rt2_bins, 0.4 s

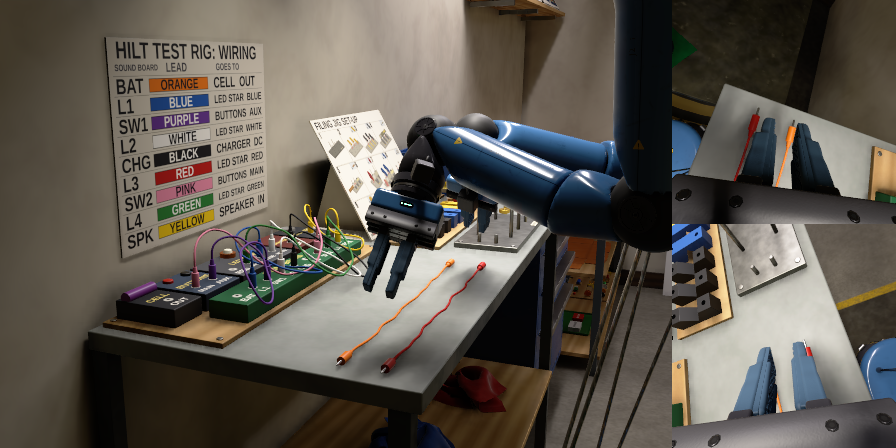R 355 -221 947, 12 -62 -77, -97 10 -23, 20. L 366 250 957, 11 62 -77, 97 10 22, 20. Base. Camera 43 1092 1236, 41 -89 -22, -91 -42 -1

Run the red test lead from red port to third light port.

0 120 126 91 101 168 139 201 112 139 84 154 167 118 201 128 128 128
